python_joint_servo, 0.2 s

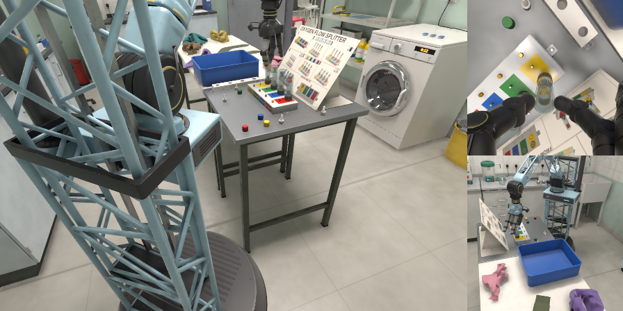R joints 0 42 -6 82 5 57 -4, 831 -45 953, 0 1 -100, 100 -5 0, 25, tips 0 -26 175, 30 105 172, 0 22 177, -30 106 171. Torso joints 464. Base. Camera -334 -398 1290, 72 35 -60, 40 -91 -5
arm.servo_j([-0.008, 0.729, -0.107, 1.428, 0.091, 0.988, -0.069])
arm.gripper.move(0.025)
arm.move_thumb(0.000, -0.026, 0.175)
arm.move_index(0.030, 0.105, 0.172)
arm.move_middle(0.000, 0.022, 0.177)
arm.move_ring(-0.030, 0.106, 0.171)
torso.move(0.464)
base.move(0.000, 0.000, 0.000)

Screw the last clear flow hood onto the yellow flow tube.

arm.servo_j([-0.078, 0.738, -0.213, 1.427, 0.170, 0.996, 0.323])
arm.gripper.move(0.010)
arm.move_thumb(0.000, -0.013, 0.170)
arm.move_index(0.030, 0.108, 0.169)
arm.move_middle(0.000, 0.002, 0.169)
arm.move_ring(-0.030, 0.108, 0.170)
